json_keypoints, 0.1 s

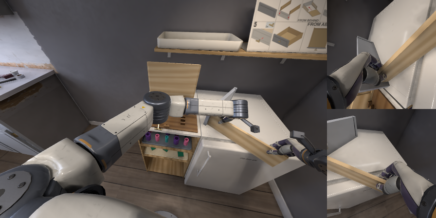R 546 -341 82, 15 34 -93, 90 -43 -1, 6, tips 15 34 125, 20 55 125, 3 55 125, -13 56 122, -28 55 110. L 649 -122 82, 13 29 -95, -90 44 1, 6, tips 15 -35 124, 20 -56 125, 4 -57 125, -13 -57 121, -28 -55 109. Base. Head 22 43. Camera 126 31 576, 68 27 -68, 37 -93 0
{"right": {"points": [527.1, -381.6, 193.3, 533.8, -334.9, 82.2, 557.5, -346.2, 81.9], "thumb": [15.0, 33.9, 124.8], "index": [20.5, 55.1, 125.3], "middle": [3.5, 55.3, 125.3], "ring": [-12.7, 55.7, 121.5], "little": [-28.2, 54.7, 109.6]}, "left": {"points": [633.1, -157.4, 195.5, 637.3, -116.5, 82.0, 660.8, -127.9, 81.8], "thumb": [15.3, -35.4, 124.0], "index": [20.4, -56.5, 125.4], "middle": [3.8, -56.7, 125.1], "ring": [-12.5, -57.1, 121.3], "little": [-27.9, -54.9, 108.5]}, "base": [0.0, 0.0, 0.000], "head": [0.382, 0.749]}

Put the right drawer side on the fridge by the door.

{"right": {"points": [528.0, -382.2, 191.5, 536.8, -337.1, 80.2, 554.8, -345.8, 79.9], "thumb": [15.5, 37.4, 123.8], "index": [20.5, 54.1, 124.8], "middle": [3.5, 54.3, 124.8]}, "left": {"points": [633.1, -156.4, 193.6, 639.5, -116.9, 80.1, 657.6, -125.5, 79.9], "thumb": [15.8, -38.4, 123.0], "index": [20.5, -55.0, 124.9], "middle": [3.7, -55.7, 124.6], "little": [-27.9, -55.4, 108.5]}, "base": [0.1, -0.2, 0.000]}
